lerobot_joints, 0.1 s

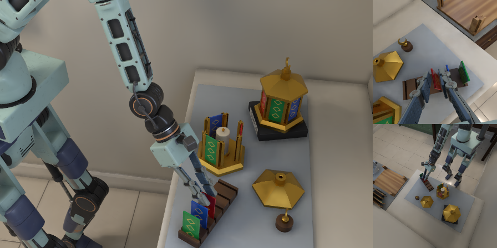R joints -18 39 -19 121 -9 -13 26, 599 -15 126, 57 -10 -81, -16 -99 0, 22. Torso joints 399. Base. Camera 836 -681 1073, -28 65 -71, 92 40 0
{"j1.pos": -17.9, "j2.pos": 38.9, "j3.pos": -18.7, "j4.pos": 120.7, "j5.pos": -9.4, "j6.pos": -12.9, "j7.pos": 25.9, "grip.pos": 16, "t1.pos": 399.4, "forward.pos": 0.0, "left.pos": 0.0, "turn_left.pos": 0.0}

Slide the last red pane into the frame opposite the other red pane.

{"j1.pos": -17.8, "j2.pos": 38.9, "j3.pos": -18.7, "j4.pos": 120.7, "j5.pos": -9.4, "j6.pos": -12.9, "j7.pos": 25.9, "grip.pos": 0, "t1.pos": 399.3, "forward.pos": 0.0, "left.pos": 0.1, "turn_left.pos": 0.0}
